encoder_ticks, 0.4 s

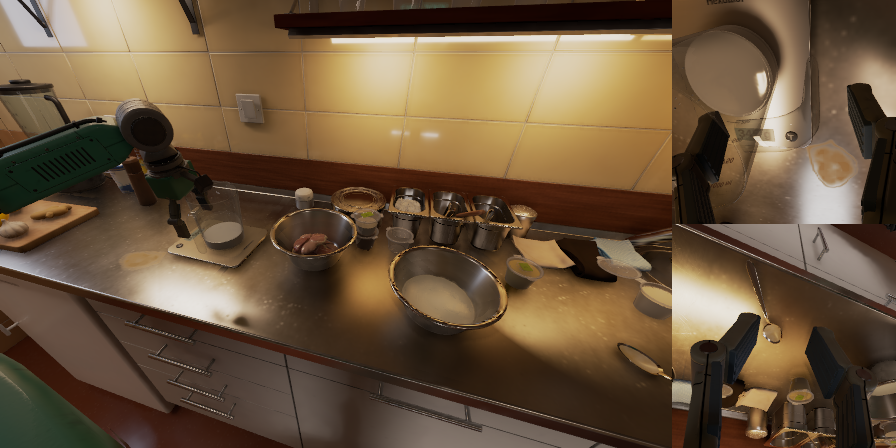R joints 164 -5 -29 117 33 -50 -75, 422 -398 223, 18 15 -97, -46 89 5, 35. L joints 153 94 42 115 -94 -98 132, 386 572 135, 16 6 -99, -92 -34 -17, 80. Torso joints 324. Base. Head 30 33. Camera 118 48 448, 72 42 -55, 50 -87 0
3910,1988,1715,3379,2427,1474,1192,35,3794,3119,2525,3355,980,933,3549,80,324,0,0,2048,2390,2424

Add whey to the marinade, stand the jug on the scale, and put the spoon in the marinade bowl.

3822,2120,1830,3340,2461,1609,1028,35,3824,3080,2558,3330,1030,886,3551,80,325,0,0,2048,2390,2424
